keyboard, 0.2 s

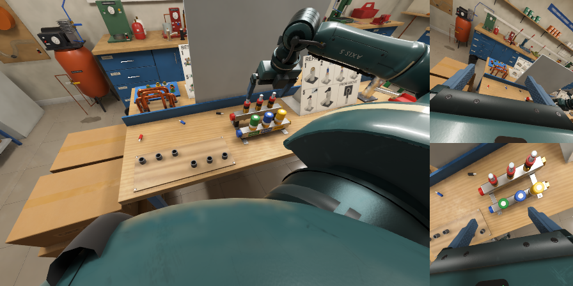R 180 275 462, -4 94 34, 99 1 10, 110. L -375 9 119, -16 23 96, 94 -25 22, 110. Base. Head -35 50. Camera 519, 0 76 65, 100 0 0

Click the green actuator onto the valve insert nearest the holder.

esc
